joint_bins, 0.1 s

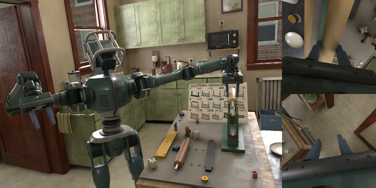R joints 107 72 -77 95 -88 79 10, 532 -385 388, 62 17 -76, 26 -97 0, 45. L joints 113 69 -97 48 -94 106 -67, 431 637 286, 0 0 -100, -71 -70 0, 43. Torso joints 488. Base. Camera 1409 -360 655, -90 38 -23, 41 91 -10

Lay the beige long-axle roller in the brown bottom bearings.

128 128 128 128 128 128 128 105 131 131 116 134 133 122 131 81 128 128 128 128
